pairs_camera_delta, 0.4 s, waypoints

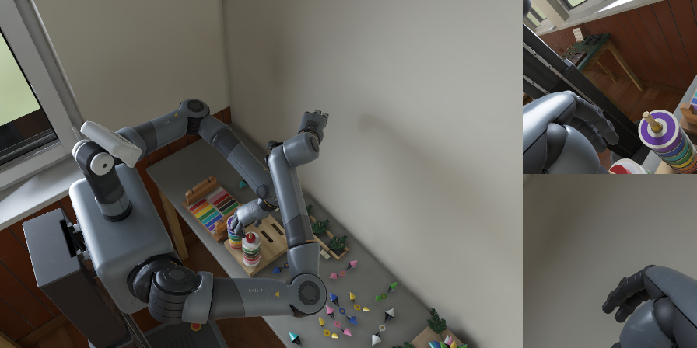R 144 -120 1323, 15 23 96, 26 -95 18, 53, tips 17 11 123, 27 80 125, 6 81 125, -16 81 121. L -42 168 1455, 1 62 78, 97 -20 15, 37, tips 17 -20 123, 26 -73 124, 6 -75 125, -15 -71 121. Camera 1479, -1 -62 -78

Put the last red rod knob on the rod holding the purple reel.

R: position x=-6 y=+19 z=+8 rotation rx=-1.2 ry=-1.5 rz=-2.7 grip=-8 thumb thumb_x=+0 thumb_y=+5 thumb_z=+0 index index_x=+0 index_y=-3 index_z=+0 middle middle_x=+0 middle_y=-2 middle_z=+0 ring ring_x=+0 ring_y=-2 ring_z=+0 | L: position x=-26 y=-87 z=+27 rotation rx=-0.1 ry=-8.2 rz=-9.9 grip=+6 thumb thumb_x=+0 thumb_y=+4 thumb_z=+0 index index_x=+1 index_y=-3 index_z=+0 middle middle_x=+0 middle_y=-2 middle_z=+0 ring ring_x=-1 ring_y=-6 ring_z=+0
